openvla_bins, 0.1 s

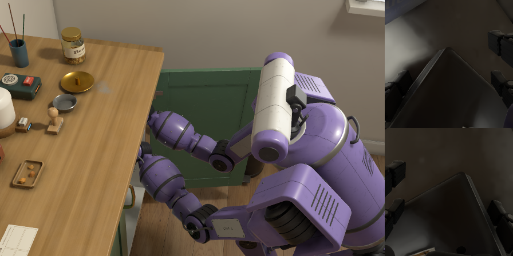R -379 52 1753, -81 44 40, 40 -9 91, 118. L -377 185 1616, -80 43 42, -49 -87 -6, 108. Camera 1377, 7 -70 -71

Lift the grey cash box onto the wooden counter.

128 128 127 128 127 127 229 128 128 128 128 128 128 212
